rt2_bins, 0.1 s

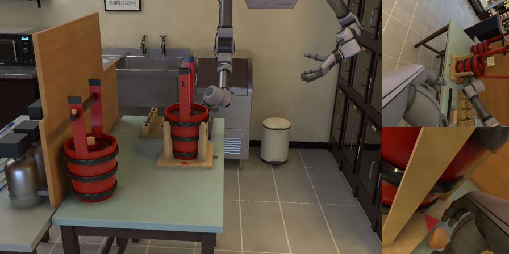R 426 -356 38, 0 -1 -100, 30 -95 1, 52, tips 15 14 124, 24 81 125, 5 81 125, -11 40 66, -27 38 60. L 278 163 362, -30 -95 -8, -72 17 67, 96, tips 15 12 123, 26 -105 124, 5 -106 125, -16 -106 122, -40 -102 103. Base. Camera 2235 -170 795, -93 -10 -37, -11 99 0

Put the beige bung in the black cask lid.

0 128 128 127 128 128 128 136 128 130 128 128 126 128 128 126 128 128 128 128 128 128 128 128 128 128 128 128 128 0 128 128 128 128 128 128 128 128 128 128 128 128 128 128 128 128 128 128
